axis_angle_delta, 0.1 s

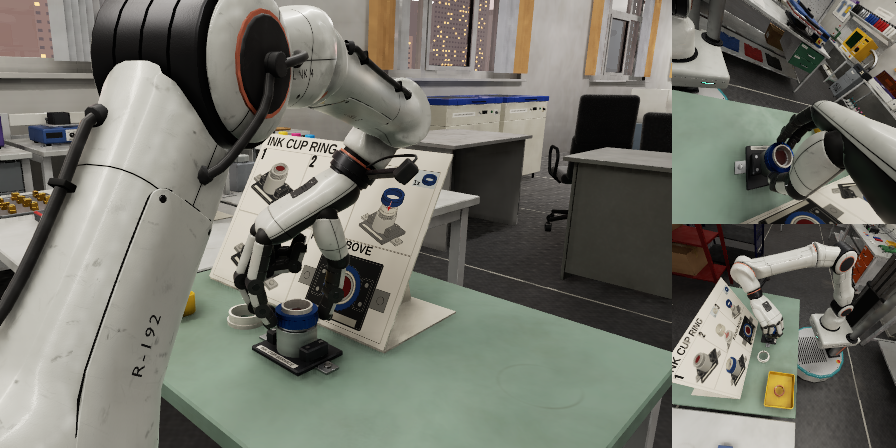R 560 158 66, 1 0 -100, -66 75 0, 54, tips 21 27 176, 33 103 178, 9 102 178, -14 57 94, -30 55 85. Camera -11 -232 371, 84 48 -26, 50 -87 1

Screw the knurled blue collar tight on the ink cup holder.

position: 0.0 0.0 0.0; rotation: -0.46 0.75 -0.48 0.2; gripper: 3.5; thumb: 0.3 3.6 -0.9; index: -0.1 -1.5 -0.3; middle: -0.1 -1.4 -0.5; ring: 0.0 0.0 -0.4; little: 0.1 0.1 -0.4
